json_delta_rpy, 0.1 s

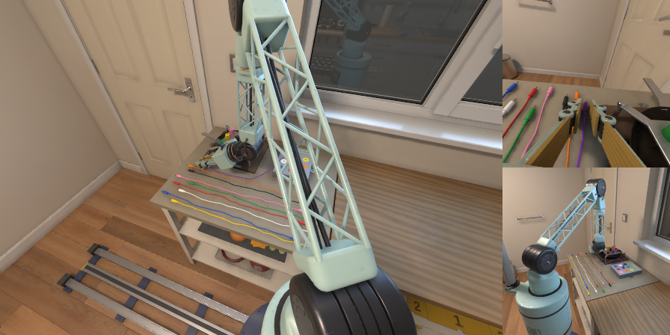R 834 -40 828, 69 44 -58, 54 -84 0, 21. Base. Camera 48 166 1560, 60 -38 -71, -54 -84 0

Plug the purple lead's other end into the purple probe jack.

{"arm": {"grip": 0.00}}
